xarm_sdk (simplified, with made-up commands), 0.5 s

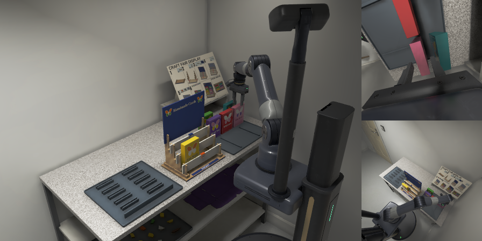R 548 -389 960, 1 0 -100, 100 -1 1, 46. Base. Camera -543 1163 1821, 64 -62 -46, -70 -71 -2
arm.set_servo_cartesian([548.5, -389.5, 959.6, 179.6, -0.1, 89.6])
arm.set_gripper_position(356)
base.move(0.0, 0.0, 0.0)

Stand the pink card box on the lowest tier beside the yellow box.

arm.set_servo_cartesian([547.3, -387.6, 955.6, 179.6, 0.0, 89.6])
base.move(0.0, -0.1, 0.0)
